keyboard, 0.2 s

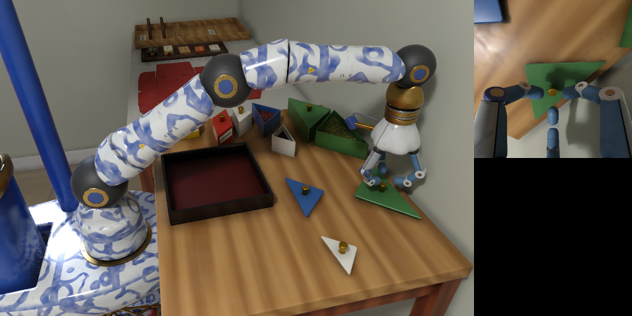R 304 486 619, 1 100 0, 91 -1 42, 32, tips 0 -24 132, 21 12 132, -21 12 132. Base. Camera 1384, -1 56 83, 100 2 0

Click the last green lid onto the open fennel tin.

> a2 f8 x6 thumb 0 5 0 index -3 -1 0 middle 4 -2 0
